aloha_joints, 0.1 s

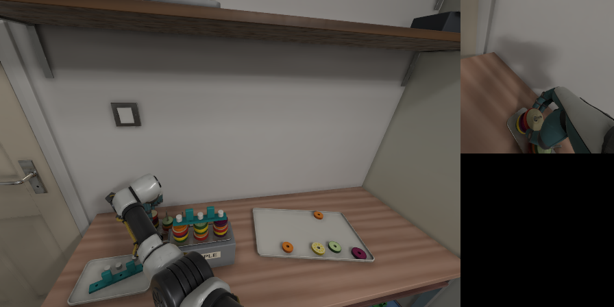R joints 63 -17 40 -23 -65 23, 728 -76 75, -1 0 -100, 99 -15 -1, 40, tips 16 18 124, 24 73 125, 6 73 125, -11 43 56, -22 41 51. Torso joints 293. Base. Camera 111 -50 623, 76 -48 -44, -52 -86 4
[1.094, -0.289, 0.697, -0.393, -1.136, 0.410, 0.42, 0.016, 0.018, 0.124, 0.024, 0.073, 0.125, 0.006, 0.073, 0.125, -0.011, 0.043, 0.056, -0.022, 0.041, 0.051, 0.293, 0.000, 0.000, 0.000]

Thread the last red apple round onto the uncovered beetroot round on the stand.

[1.081, -0.284, 0.650, -0.400, -1.082, 0.428, 0.26, 0.017, 0.037, 0.120, 0.023, 0.064, 0.124, 0.005, 0.065, 0.123, -0.011, 0.043, 0.056, -0.021, 0.041, 0.052, 0.292, 0.000, 0.000, 0.000]
